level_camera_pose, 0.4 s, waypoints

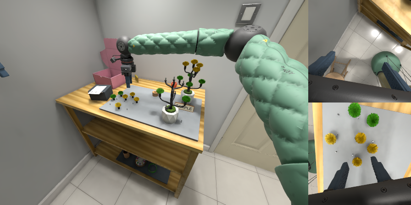R -152 277 599, -3 100 -1, 1 1 100, 52. L -620 137 381, 0 100 0, 100 0 -1, 110. Base. Head 1 35. Camera 421, 0 57 82, 100 0 0
R462569400497600499501501600052 L345534345500600500600500499110 B500500500 E500500

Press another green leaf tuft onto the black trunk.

R440584415500600500493500600052
